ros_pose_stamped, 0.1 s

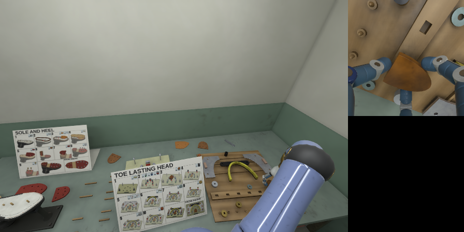R 357 -469 62, 0 0 -100, 100 -8 -1, 46, tips 0 -31 147, 27 16 147, -27 16 147. Base. Camera 28 136 809, 82 -14 -56, -16 -99 0
pose: {position: {x: 0.3567, y: -0.4692, z: 0.0624}, orientation: {x: -0.734, y: -0.679, z: 0.001, w: 0.003}}
gripper: {position: 0.0465}
thumb: {thumb_x: 0.0000, thumb_y: -0.0306, thumb_z: 0.1466}
index: {index_x: 0.0272, index_y: 0.0160, index_z: 0.1472}
middle: {middle_x: -0.0273, middle_y: 0.0158, middle_z: 0.1468}
base: {forward: 0.0000, left: 0.0000, turn_left: 0.000}

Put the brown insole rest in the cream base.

pose: {position: {x: 0.3568, y: -0.4694, z: 0.0623}, orientation: {x: -0.734, y: -0.679, z: 0.001, w: 0.003}}
gripper: {position: 0.0274}
thumb: {thumb_x: 0.0000, thumb_y: -0.0143, thumb_z: 0.1404}
index: {index_x: 0.0054, index_y: 0.0031, index_z: 0.1368}
middle: {middle_x: -0.0056, middle_y: 0.0029, middle_z: 0.1365}
base: {forward: 0.0001, left: 0.0000, turn_left: 0.000}
